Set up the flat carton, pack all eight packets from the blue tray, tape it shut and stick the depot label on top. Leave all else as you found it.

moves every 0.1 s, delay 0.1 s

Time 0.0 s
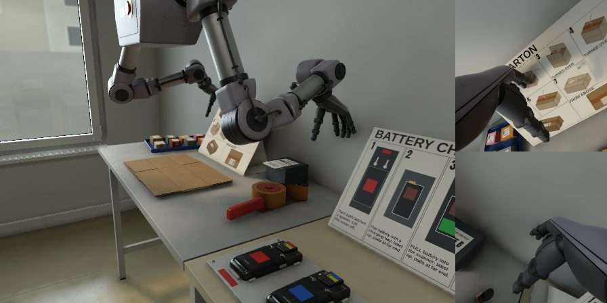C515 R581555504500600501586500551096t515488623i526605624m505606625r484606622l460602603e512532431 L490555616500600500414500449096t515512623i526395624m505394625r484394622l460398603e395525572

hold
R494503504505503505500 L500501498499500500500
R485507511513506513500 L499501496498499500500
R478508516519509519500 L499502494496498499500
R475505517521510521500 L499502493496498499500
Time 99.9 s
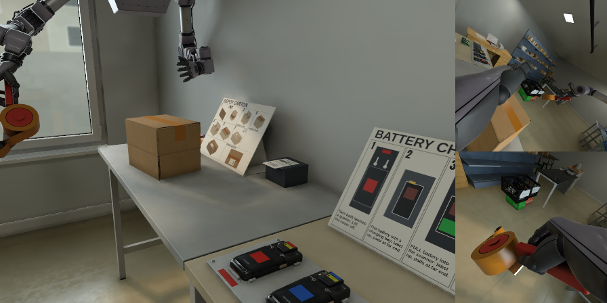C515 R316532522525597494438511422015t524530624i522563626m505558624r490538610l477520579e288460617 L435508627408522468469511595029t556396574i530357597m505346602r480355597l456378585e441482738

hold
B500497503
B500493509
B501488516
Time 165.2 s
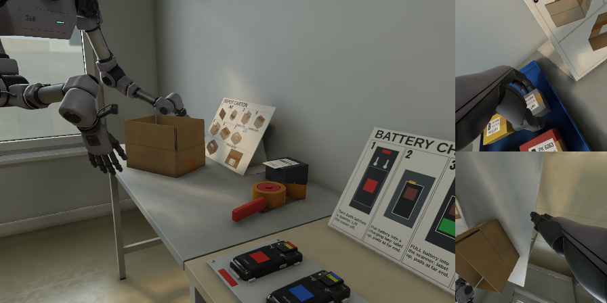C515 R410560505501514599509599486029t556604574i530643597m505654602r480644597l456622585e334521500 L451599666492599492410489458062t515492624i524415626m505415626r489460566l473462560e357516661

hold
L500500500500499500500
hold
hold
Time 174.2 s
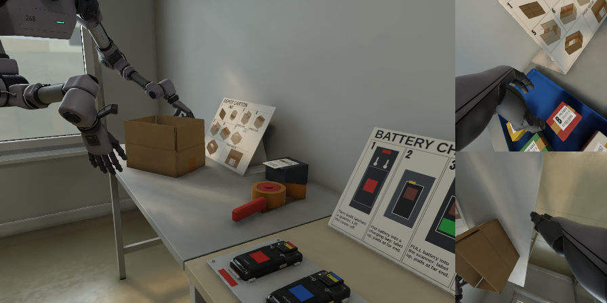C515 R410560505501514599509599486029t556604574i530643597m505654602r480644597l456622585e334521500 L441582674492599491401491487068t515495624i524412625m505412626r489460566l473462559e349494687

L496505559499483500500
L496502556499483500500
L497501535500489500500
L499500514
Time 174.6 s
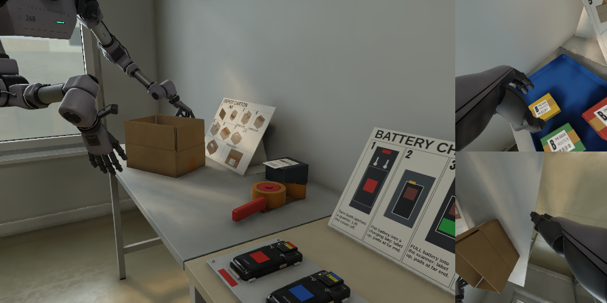C515 R410560505501514599509599486029t556604574i530643597m505654602r480644597l456622585e334521500 L439583696494599486407489465068t515495624i524412625m505412626r489460566l473462559e351488692

hold
hold
L501517496
L501533492500499500500
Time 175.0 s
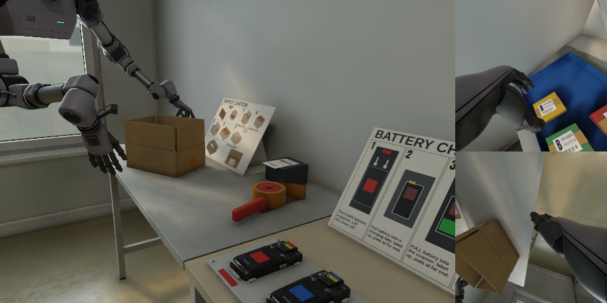C515 R410560505501514599509599486029t556604574i530643597m505654602r480644597l456622585e334521500 L439584698494599487408490463068t515495624i524412625m505412626r489460566l473462559e351487692

L500536490
L500527495
L500521501
L500520500
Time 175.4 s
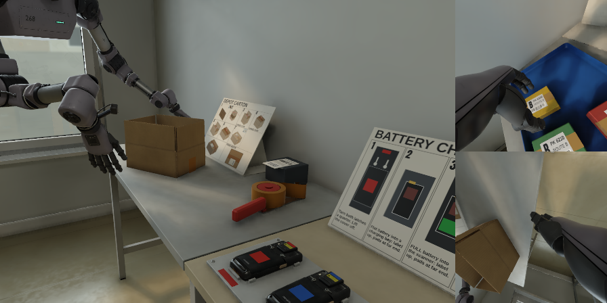C515 R410560505501514599509599486029t556604574i530643597m505654602r480644597l456622585e334521500 L439596695494599486408489463068t515495624i524412625m505412626r489460566l473462559e352500682

L500513499
hold
hold
hold
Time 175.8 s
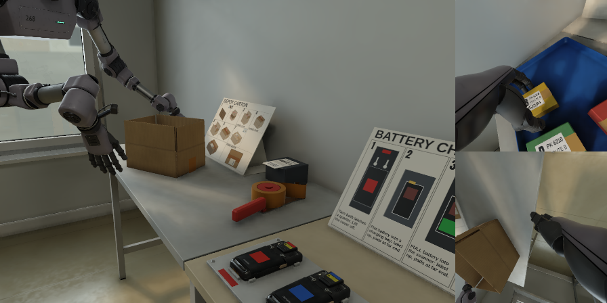C515 R410560505501514599509599486029t556604574i530643597m505654602r480644597l456622585e334521500 L439601695494599486408489463068t515495624i524412625m505412626r489460566l473462559e354504677

Lt500498500i500502500m500502500
Lt500495500i500505500m500505500
hold
Lt500495500i500505500m500505500
Lt500496500i500505500m500505500
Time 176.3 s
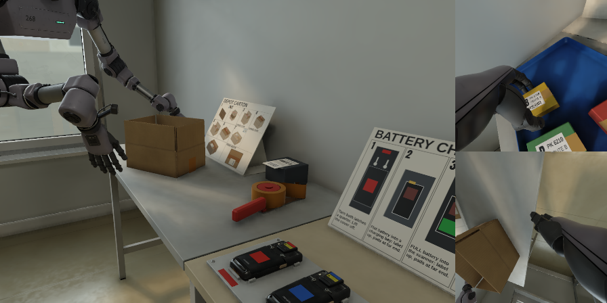C515 R410560505501514599509599486029t556604574i530643597m505654602r480644597l456622585e334521500 L439601695494599487408489463061t515491624i524415625m505416626r489460566l473462559e354504677

Lt500496500i500505500m500505500
Lt500496500i500505500m500506500
Lt500501500i500505500m500502500
Lt500499500i500501500m500501499
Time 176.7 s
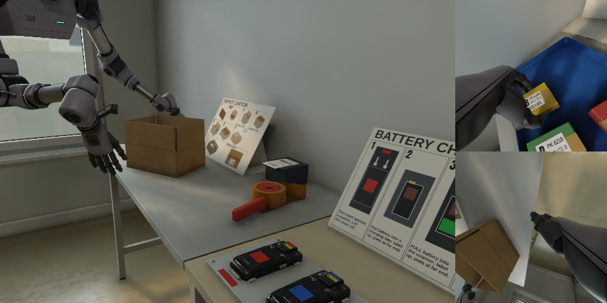C515 R410560505501514599509599486029t556604574i530643597m505654602r480644597l456622585e334521500 L439601695494599487408489463052t515488624i523421625m505421626r489460566l473462559e354504677

Lt500492500i500502500m500503499r500500499l500500499
Lt501484498i500504499m500506498r500500497l500500497
Lt501481497i499507499m500508498
L500497500i499508499r500500497
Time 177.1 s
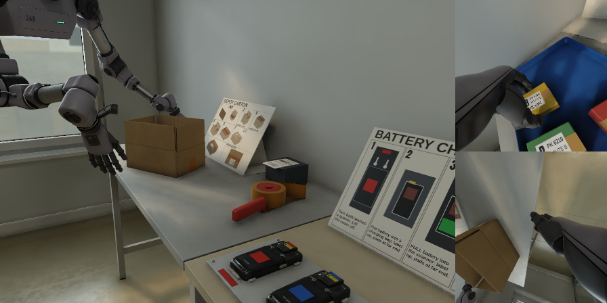C515 R410560505501514599509599486029t556604574i530643597m505654602r480644597l456622585e334521500 L439601695494599487408489462050t515486624i523421625m505422625r489460564l473462557e354504677

L501478502500500499500t501483498i499510499m500511498r500500497l500500498
L502459500501502499500l500500498
L502456483502507500500r500500497l500500498
L502467460501513501500t501482497m500509498r500499497l500499498
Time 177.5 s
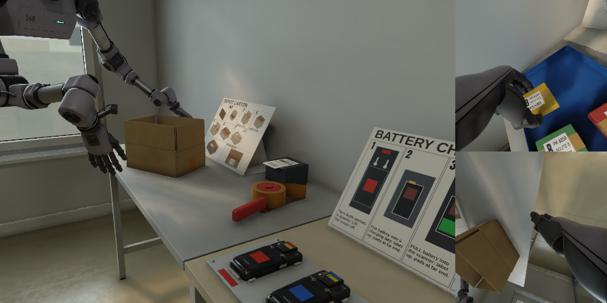C515 R410560505501514599509599486029t556604574i530643597m505654602r480644597l456622585e334521500 L440590695495599488407491464049t515487624i523423625m505423625r489460561l473462555e351498684

L502477444501517501500
L502481442502519500500r500499498l500499498
L502481445503520499500
L502480445504520498500r500499498l500499498
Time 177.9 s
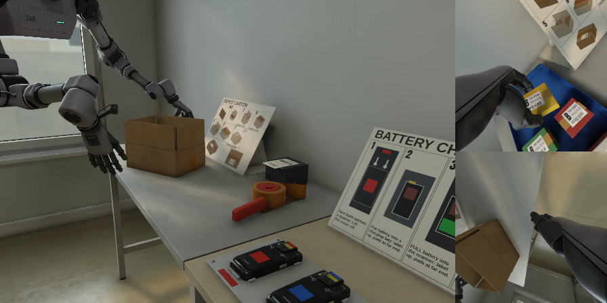C515 R410560505501514599509599486029t556604574i530643597m505654602r480644597l456622585e334521500 L441581674492599493401491486049t515486624i523423625m505423625r488459558l473461553e349492689

L501477446504520497500
L500474449504520496500
L499470452504519495500
L499466453505519494500
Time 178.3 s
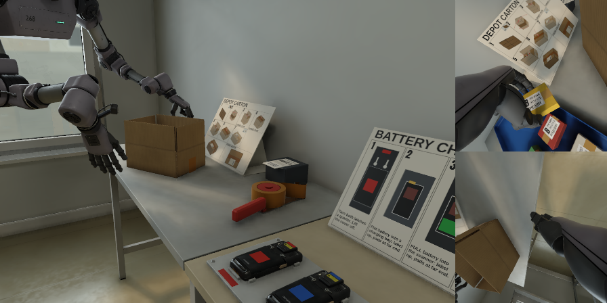C515 R410560505501514599509599486029t556604574i530643597m505654602r480644597l456622585e334521500 L441571653496600501401496514049t515486624i523423625m505423625r488458556l472460551e347496686

L498464455505518493500
L497462458506518492500
L495461458505516491500
L495463457504514491500
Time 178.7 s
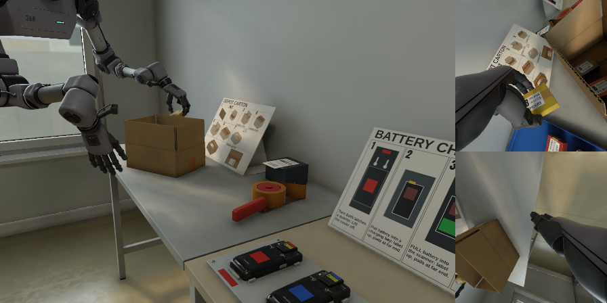C515 R410560505501514599509599486029t556604574i530643597m505654602r480644597l456622585e334521500 L441555635509599510408504539049t515486624i523423625m505423625r488458556l472460551e344500682

L496471453500509492500
L498481448496504494500
L499493444492500498500
L501500444491499501500
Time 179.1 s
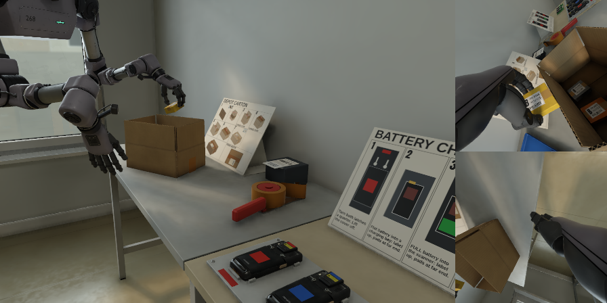C515 R410560505501514599509599486029t556604574i530643597m505654602r480644597l456622585e334521500 L440545615520598507414514548049t515486624i523423625m505423625r488458556l472460551e339515663

L502502444490500503500
L502503442490501505500t502481498r500499500
L502508442491502507500
L503514447494503508500
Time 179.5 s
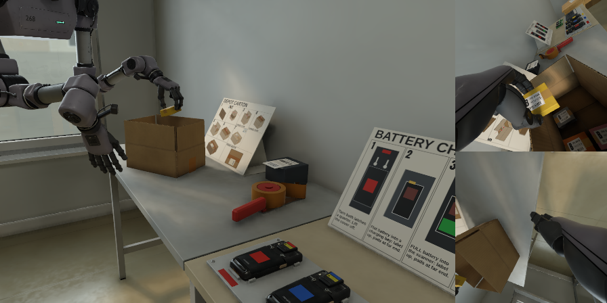C515 R410560505501514599509599486029t556604574i530643597m505654602r480644597l456622585e334521500 L440546591515599494413516546049t515486624i523423625m505423625r488458556l472460551e337527627

L504528455497504512500
L504541468501504514500
L503551482504503515500
L503556490505503516500
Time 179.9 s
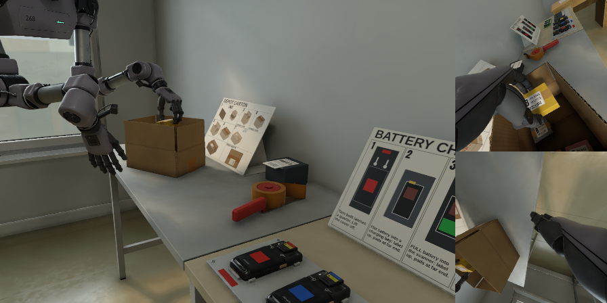C515 R410560505501514599509599486029t556604574i530643597m505654602r480644597l456622585e334521500 L441559575498600491414503550049t515486625i523422625m505423625r488457556l472460551e344527607

L502559495504502515500
L503557496502502513500
L500554497500501511500
L500549498499501509500
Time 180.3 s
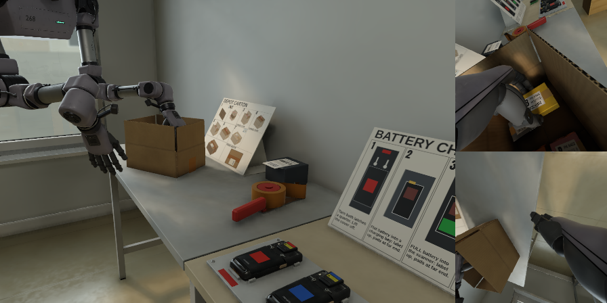C515 R410560505501514599509599486029t556604574i530643597m505654602r480644597l456622585e334521500 L441583572476597496417482553049t515486625i523422625m505423625r488457556l472460551e354526606

L499540501499500507500
L499532502499499505500
L499518502499499503500
hold
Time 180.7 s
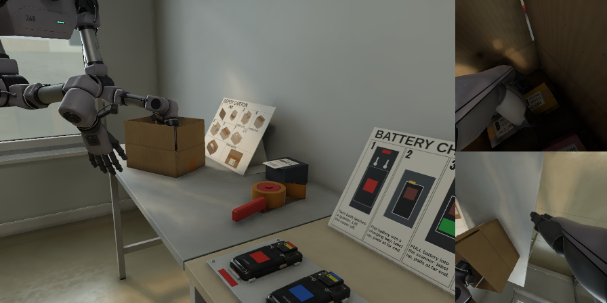C515 R410560505501514599509599486029t556604574i530643597m505654602r480644597l456622585e334521500 L441598572467594494419475553049t515486625i523422625m505423625r488457556l472460551e362525608

hold
Lt501486498i500506499m500506499
Lt500495500i500502500m500502500
Lt500501500i500499500m500499500
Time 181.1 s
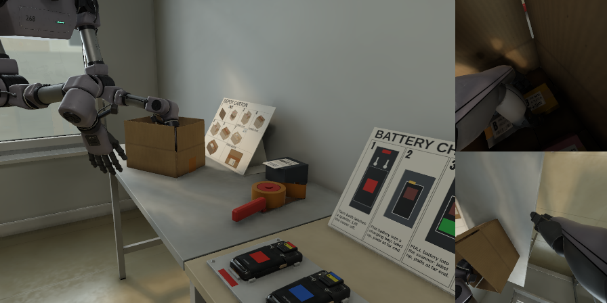C515 R410560505501514599509599486029t556604574i530643597m505654602r480644597l456622585e334521500 L440598572467594494419475553049t515487625i523422625m505423625r488457556l472460551e362525608

hold
L500501500i500499500m500499500
Lt500501500i500499500
Lt500503500i500497500m500497500
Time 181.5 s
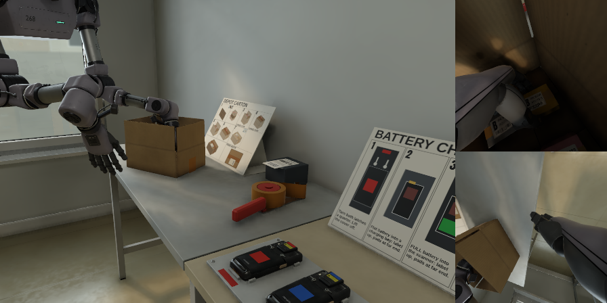C515 R410560505501514599509599486029t556604574i530643597m505654602r480644597l456622585e334521500 L440599572467594494419475553053t515489625i523421625m505421625r488457556l472460551e362525608

Lt500506500i501493500m500493500r500501503l500501502
Lm500493500r500502506l500501504
Lt500502500r500503507l500501504
L500496500500500499500r500501506l500501505
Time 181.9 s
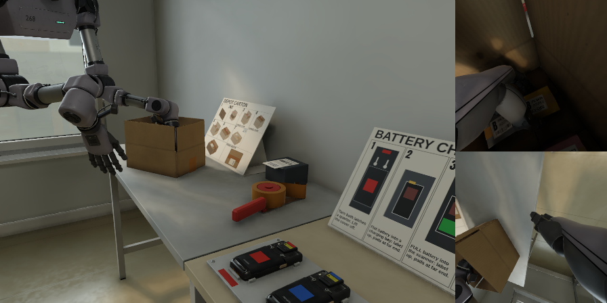C515 R410560505501514599509599486029t556604574i530643597m505654602r480644597l456622585e334521500 L440599572467594494419475553065t515494625i524415625m505415625r488459560l473461554e363525608

L501477499501500495500t500499500r500500504l500501504
L501455499502500491500r500500503l500501504
L500443500501500489500
L499443504500499489500
